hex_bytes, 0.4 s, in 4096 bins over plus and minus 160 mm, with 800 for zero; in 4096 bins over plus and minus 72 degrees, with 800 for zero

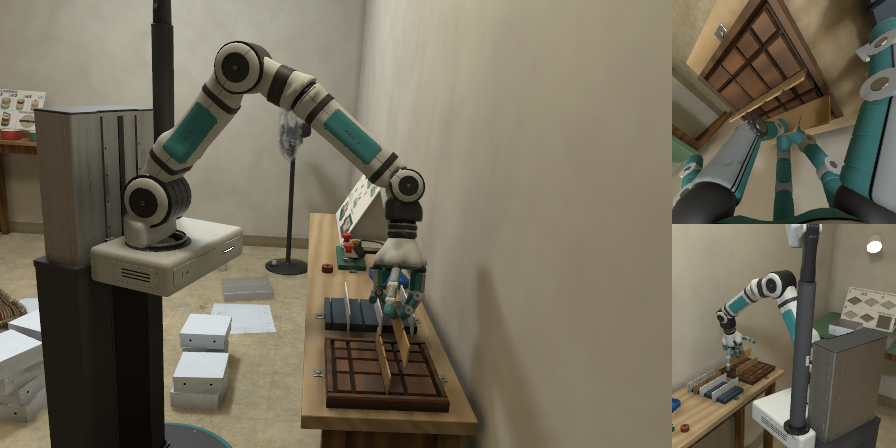R 155 442 952, 0 95 -32, 100 1 3, 2, tips 0 -6 146, 112 -36 129, 6 8 145, -7 9 146, -112 -36 129. Base. Camera 551, 2 27 96, 100 -7 0

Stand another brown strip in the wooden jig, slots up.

7BA830999800800800FFF800800800800800800800800800800800800800800800800800800
